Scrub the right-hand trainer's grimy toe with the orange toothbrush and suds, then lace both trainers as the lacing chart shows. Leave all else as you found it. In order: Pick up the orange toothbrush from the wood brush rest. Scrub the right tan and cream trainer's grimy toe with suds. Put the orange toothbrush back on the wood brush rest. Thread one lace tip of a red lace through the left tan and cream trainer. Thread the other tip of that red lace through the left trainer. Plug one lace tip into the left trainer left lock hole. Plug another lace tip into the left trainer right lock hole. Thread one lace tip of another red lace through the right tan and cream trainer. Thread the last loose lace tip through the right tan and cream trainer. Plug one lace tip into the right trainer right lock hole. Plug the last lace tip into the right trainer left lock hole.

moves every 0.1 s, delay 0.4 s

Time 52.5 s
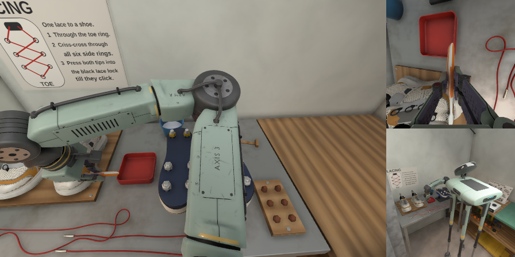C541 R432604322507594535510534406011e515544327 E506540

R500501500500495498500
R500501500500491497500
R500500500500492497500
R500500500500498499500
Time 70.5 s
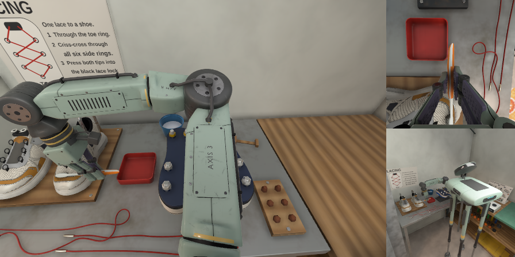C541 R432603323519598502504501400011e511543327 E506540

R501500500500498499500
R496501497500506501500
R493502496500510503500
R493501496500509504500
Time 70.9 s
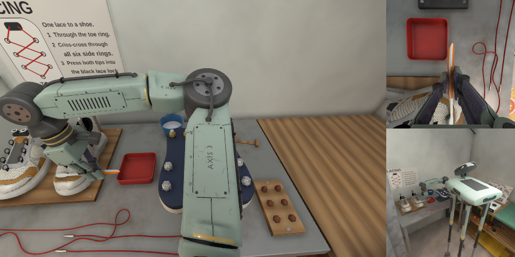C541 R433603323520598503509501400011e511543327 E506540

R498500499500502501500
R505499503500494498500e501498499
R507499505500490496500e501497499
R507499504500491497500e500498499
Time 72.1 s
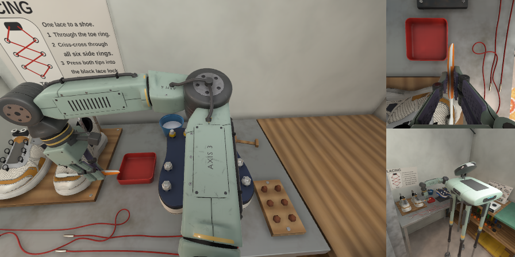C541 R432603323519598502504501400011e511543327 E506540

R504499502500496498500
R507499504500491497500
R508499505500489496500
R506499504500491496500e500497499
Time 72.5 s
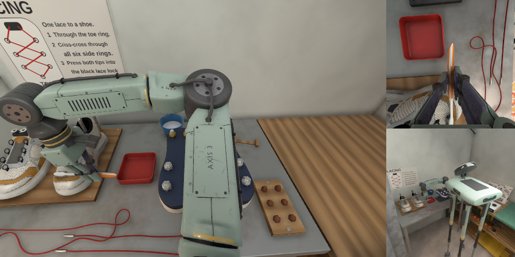C541 R431603322517599501499501400011e511543327 E506540

R501500500500499499500
R496501497500506502500
R493502496500510504500
R493501496500509503500
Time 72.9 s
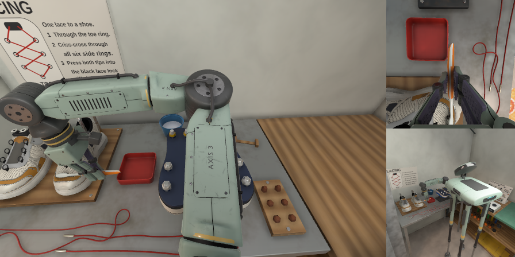C541 R433603323520598503509501400011e511544327 E506540

R498500499500502501500
R504499503500494498500
R508499505500490497500
R507499504500491497500
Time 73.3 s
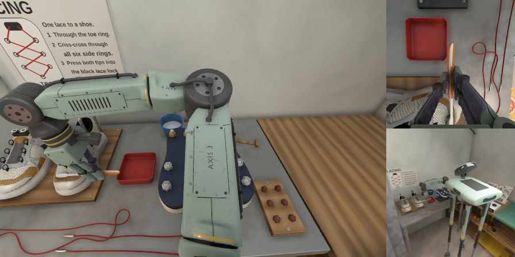C541 R432603323518598502504501400011e511543327 E506540

R501500500500498499500
R496501497500506501500e498497499
R493502495500510503500e499497499
R493501496500509504500e500499499
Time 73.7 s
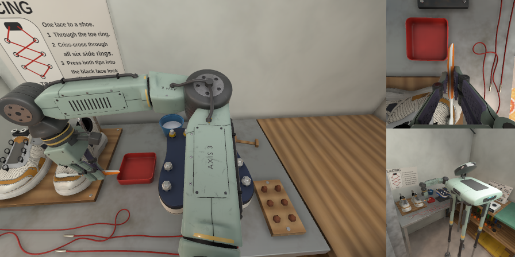C541 R433603323519598503507501400011e511543327 E506540

R498500499500502501500
R504499503500494498500
R507499505500490497500
R507499504500491497500
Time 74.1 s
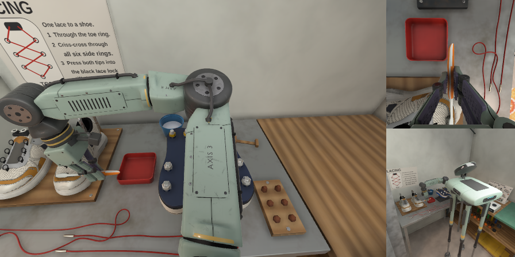C541 R432603323519598502504501400011e511543327 E506540

R502500501500498499500
R496501497500506502500
R493502495500510503500
R493502496500509503500
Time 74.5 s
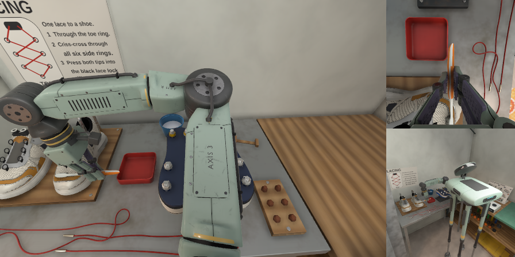C541 R433603323520598503509501400011e511543327 E506540

R498500499500502501500
R503499502500496499500e501497499
R501500500500499500500
R497502497500504501500
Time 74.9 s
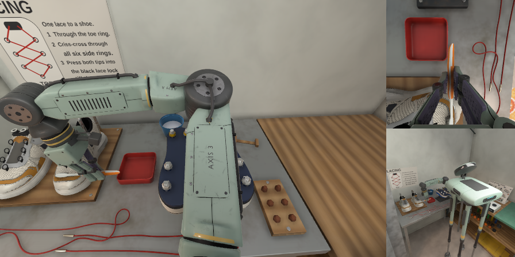C541 R432603323519598502504501400011e511543327 E506540

R499502498500501500500
R504500501500494498500
R507499503500490496500
R507499502500491496500
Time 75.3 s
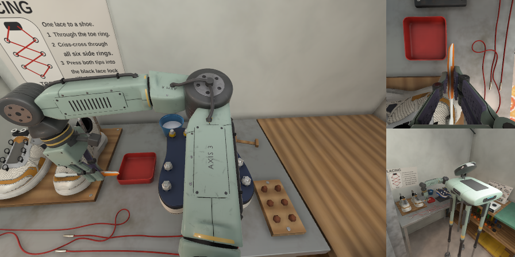C541 R432603322518598502503501400011e511543327 E506540

R501500499500498499500
R496502495500506502500
R493503493500510503500e500497499
R493502494500510503500
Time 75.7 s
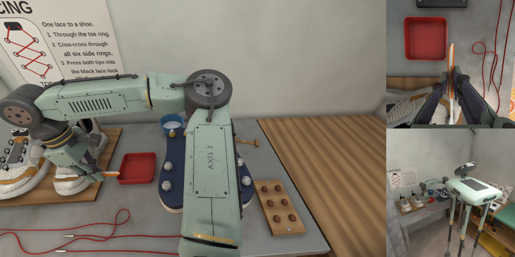C541 R433603322520598503509501400011e511543327 E506540

R498501498500502501500
R504500502500494499500
R507499504500490497500
R507499504500491496500
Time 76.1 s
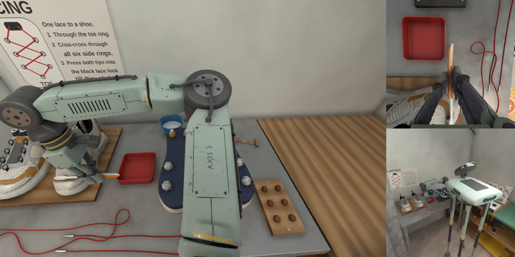C541 R432604321519598502505501400011e511543327 E506540

R501500501500498499500
R496501497500506502500
R493501495500510503500
R493502496500509503500
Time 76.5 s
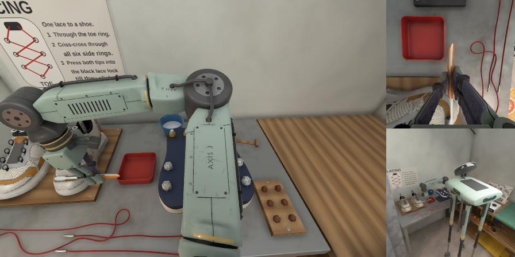C541 R433604321520598503509501400011e511543327 E506540

R499501499500502501500
R505499503500494498500
R507498505500490497500e500497499
R506499504500491497500e500495498
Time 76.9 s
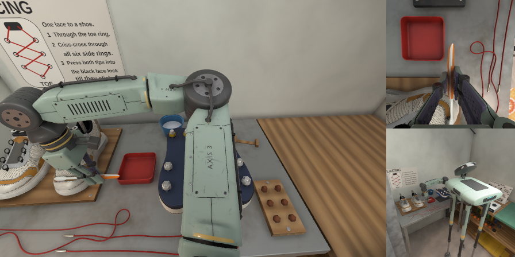C541 R432604320519598502504501400011e511543327 E506540

R501500500500498499500e499498499
R496501497500506502500
R493501496500510504500
R494502496500509503500
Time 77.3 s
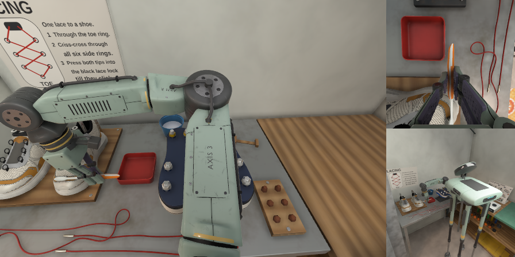C541 R433604321520598503509501400011e511544327 E506540

R499501499500502501500
R504499502500494498500
R507498505500490496500
R506499504500491496500
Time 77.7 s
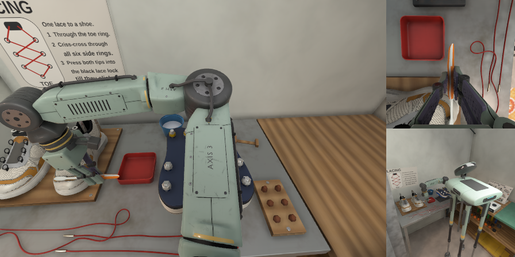C541 R432604320518598502504501400011e511543327 E506540

R501500501500498499500
R496501497500506502500
R493502495500510504500
R493502496500510504500e500498499
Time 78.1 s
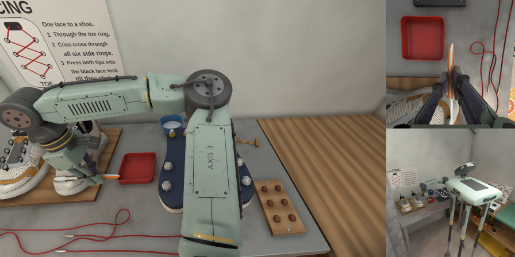C541 R433604321520598503509501400011e511543327 E506540

R499500500500502501500e500497499
R505499503500494498500e500498499
R507499504500490496500
R506499504500491496500
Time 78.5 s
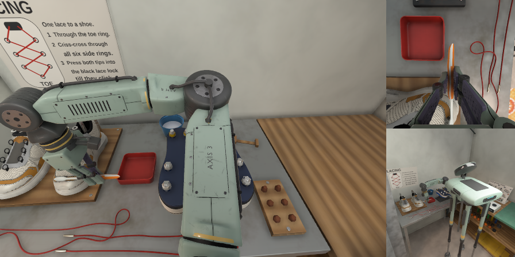C541 R433604321519598503507501400011e511544327 E506540

R501500501500498499500
R496501497500506502500
R493501495500510504500
R493502496500510503500
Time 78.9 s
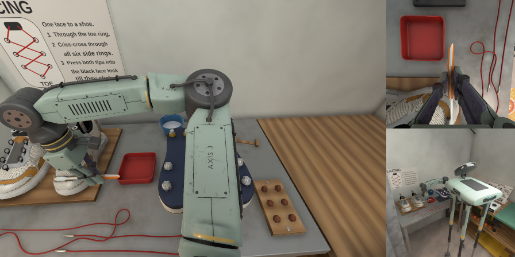C541 R433604321520598503509501400011e511543327 E506540

R499501500500502501500
R504499503500494498500
R507499504500490496500
R506499504500491496500e500497499
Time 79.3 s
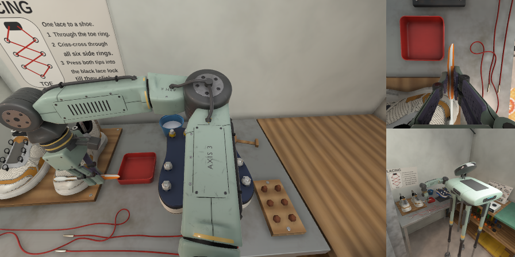C541 R432605320518598502504501400011e511543327 E506540

R501500501500498499500
R496501497500506502500
R493502495500510504500
R493501496500509504500
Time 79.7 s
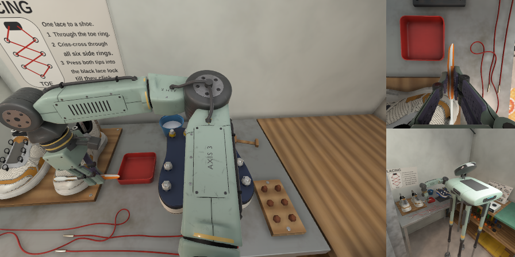C541 R433605321520598503509501400011e511544327 E506540

R499500500500502501500
R505499503500494498500
R507499505500490496500
R507499504500490496500
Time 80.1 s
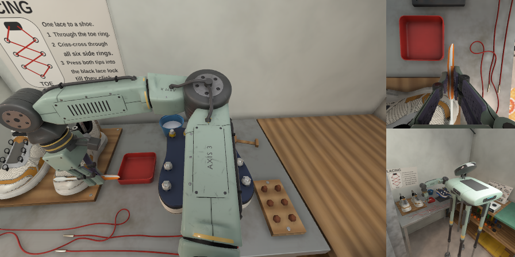C541 R432605320519598502504501400011e511543327 E506540

R504499502
R502499501500498499500
hold
hold
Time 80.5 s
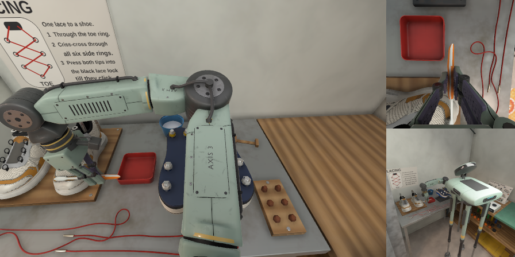C541 R433605321520598503509501400011e511544327 E506540

R497501498500504502500e500497499
R494502496500509503500
R492502495500511504500
R493502496500509504500
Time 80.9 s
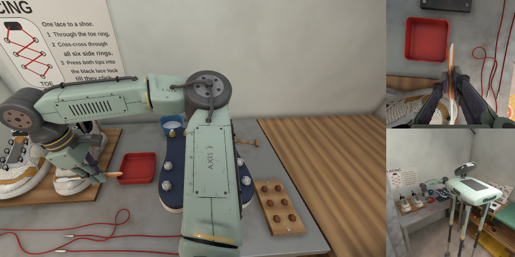C541 R434604322522598504514501401011e511544327 E506540

R499500499500502501500
R504499503500494498500
R507499505500490496500
R507499504500491496500
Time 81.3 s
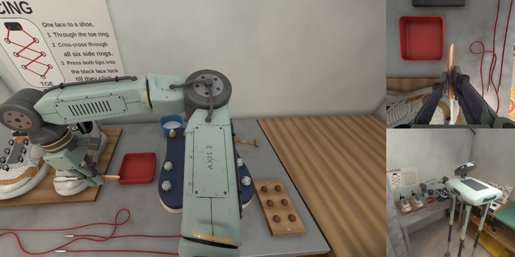C541 R432605320519598502504501400011e511544327 E506540

R501500500500498499500
R496501497500506502500
R493502495500510504500e500497499
R493501496500509504500
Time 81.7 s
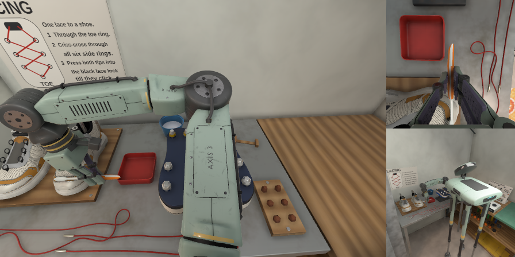C541 R433605321520598503509501400011e511544327 E506540

R498500499500502501500
R504499503500494498500
R507499505500490496500
R507499504500491496500
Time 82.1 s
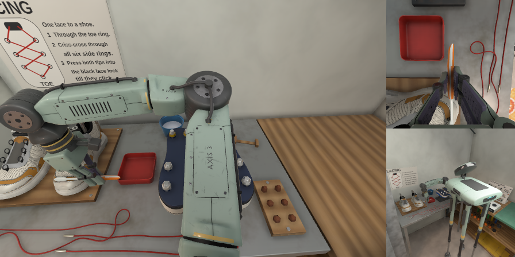C541 R432606320518598502504501400011e511544327 E506540

R502500501500498499500
R496501497500506502500
R493501495500510504500
R493501496500510504500
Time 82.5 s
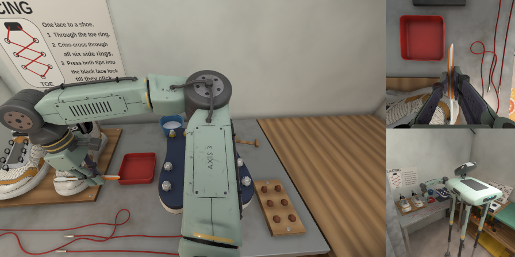C541 R433605321520598503509501400011e511544327 E506540

R499501499500502501500
R504500503500494498500e500498499
R507499505500490496500e500498499
R507498504500491496500e499498499
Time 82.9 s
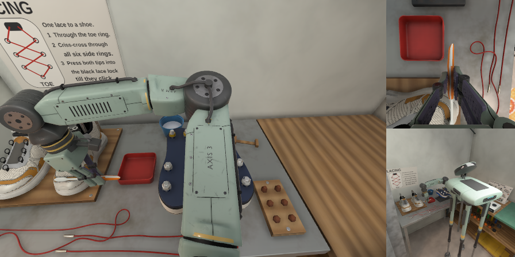C541 R432606320519598502504501400011e511544327 E506540

R501500500500498499500e499500500
R496501497500506502500e499499500
R493502495500509503500
R493501496500509503500
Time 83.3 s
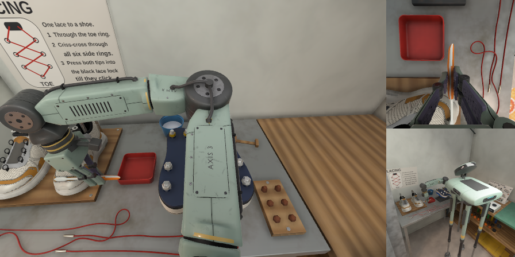C541 R433605321520598503508501400011e511544327 E506540

R498501499500502501500
R504499503500494498500
R508498505500490497500
R507499505500491497500
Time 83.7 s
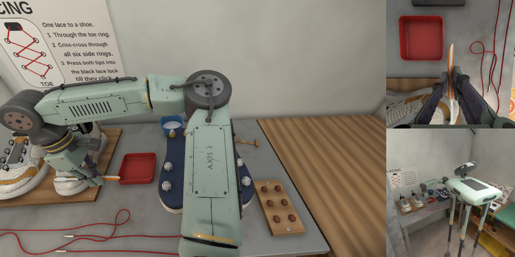C541 R433606320519598502504501400011e511544327 E506540

R501500501500498499500
R495501497500506502500
R493502495500510503500
R494502496500509503500e500498499
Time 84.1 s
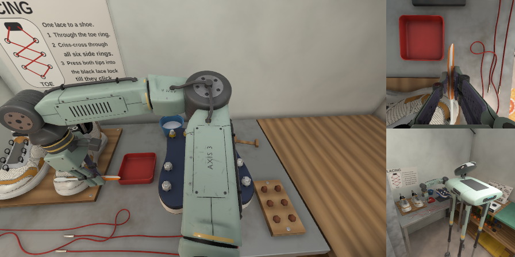C541 R433606321520598503509501400011e511544327 E506540

R499500499500502501500
R504499503500494498500
R507499505500490497500
R506499504500491497500
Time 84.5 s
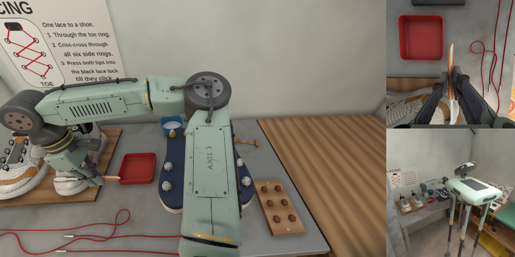C541 R432606320519598502504501400011e511545327 E506540

R502499500500498499500
R496501497500506502500
R493502495500510503500
R493502496500509503500
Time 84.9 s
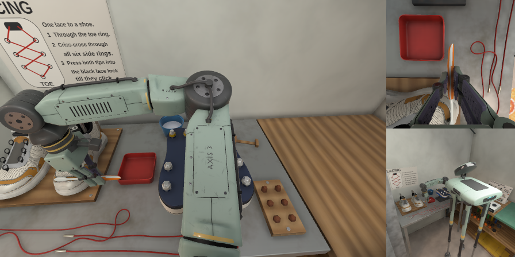C541 R433606321520598503509501400011e511544327 E506540

R498500499500502501500e500497499
R503498503500495499500
R503489504500494498500
R497481502
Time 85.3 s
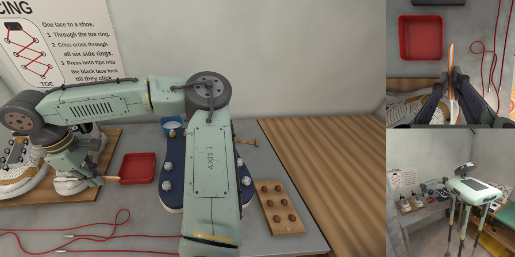C541 R433606320519598502504501400011e511545327 E506540

R489479498503500500500
R481482493506500502500
R473489487509499503500
R467496483511499505500e470500499
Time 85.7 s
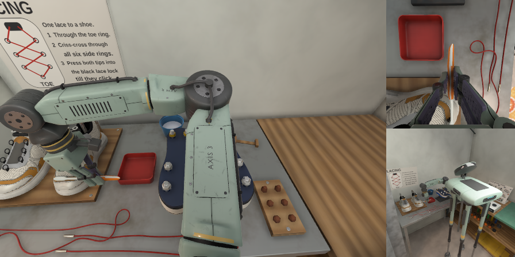C541 R433605320519598502505501400011e511544327 E506540

R464499481512499505500e466501498
R464499480513499505500
R464499480513499505500e464494491
R466499481512499506500e464504494
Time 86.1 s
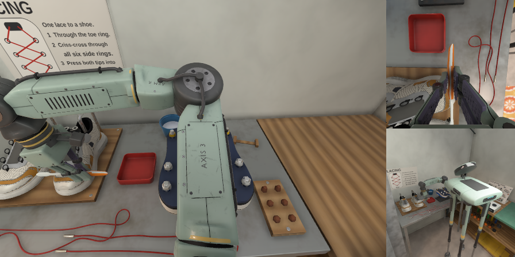C541 R427597319517598508507507400011e504539325 E506540

R479499489507500504500e478508498
hold
hold
hold
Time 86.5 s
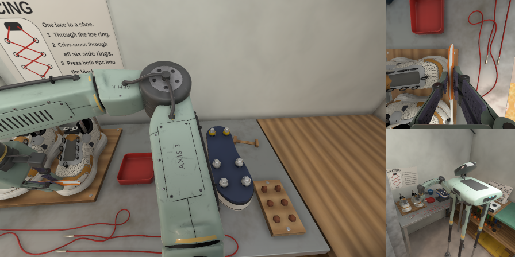C541 R409597309510595529507528404011e488538323 E506540

R516502509493500497500
R532504517485500494500
R541504522481501493500
R540504522482501492500e536518512
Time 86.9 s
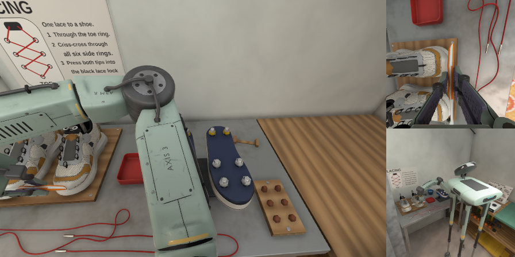C541 R404596306506594535506534406011e483540322 E506540

R539504521482501492500e533513508
R537505519483501493500e530501502
R529512513488501495500e523499500
R518518506494500497500
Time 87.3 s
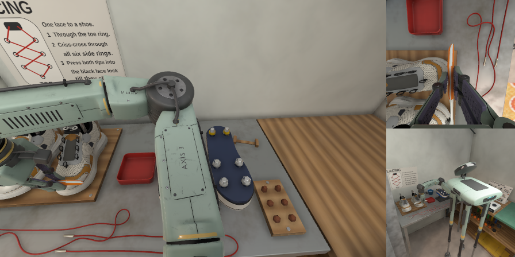C541 R413597311511597521507521402011e494545327 E506540

R508516501
R503510500
R501505499
R500503499500501500500
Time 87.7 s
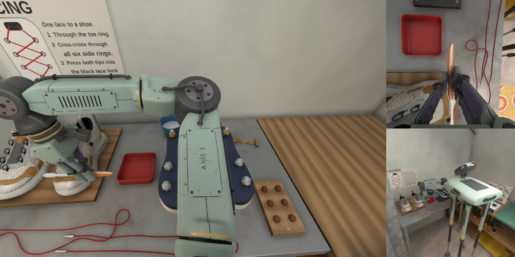C541 R430600320522597495506493400011e507548329 E506540

R497503498500504501500
R494502497500507502500
R498501500500502500500
R504500503500495498500
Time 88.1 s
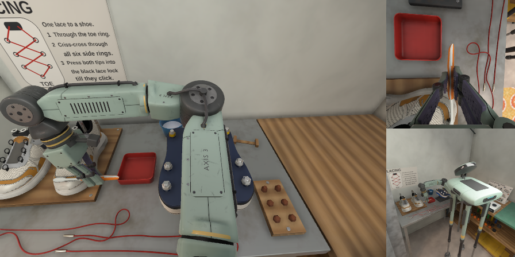C541 R432605320523597493507491401011e508551329 E506540

R509499505500491496500
R508499505500492496500
R501500501500499499500
R495501497500506502500e500497499
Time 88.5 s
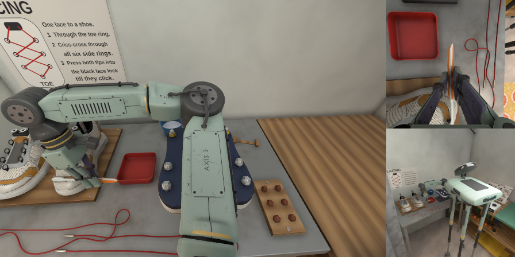C541 R431606319521598492502492400011e509551330 E506540

R492502495500509503500
R492502496500508503500
R498501499500502501500
R505499503500495498500
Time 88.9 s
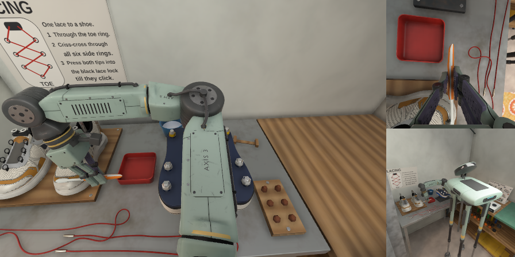C541 R434606321525597494511491401011e508551330 E506540

R508498505500491496500
R507498505500492497500
R502500501500498499500
R496501496500505502500
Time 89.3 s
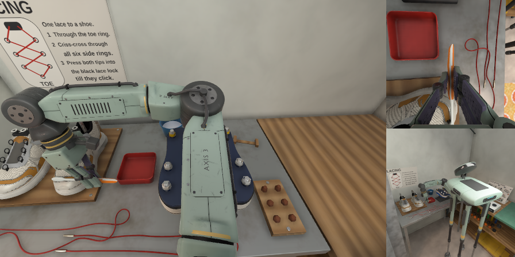C541 R431606319521597492502491400011e509551330 E506540

R491502494500509503500
R492502496500509503500
R499501500500502501500
R505499503500495499500
